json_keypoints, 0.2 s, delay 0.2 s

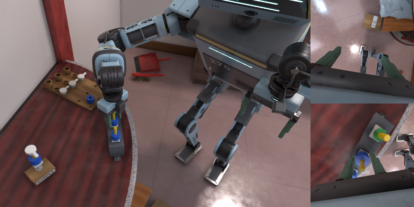R 540 -240 90, 0 -1 -100, -100 -8 0, 43. L 380 206 297, 0 0 -100, 0 -100 0, 110. Base. Camera 961 229 805, -59 -40 -70, -63 77 9
{"right": {"points": [539.6, -239.4, 209.9, 571.4, -238.0, 89.9, 508.3, -242.8, 89.8]}, "left": {"points": [380.0, 205.7, 417.3, 380.0, 140.7, 297.3, 380.0, 270.7, 297.3]}, "base": [0.0, 0.0, 0.000]}

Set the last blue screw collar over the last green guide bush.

{"right": {"points": [537.3, -249.1, 276.5, 570.6, -247.7, 156.5, 504.5, -252.6, 156.4]}, "left": {"points": [379.9, 205.8, 417.2, 379.9, 140.8, 297.2, 379.9, 270.8, 297.2]}, "base": [0.0, -0.1, 0.000]}
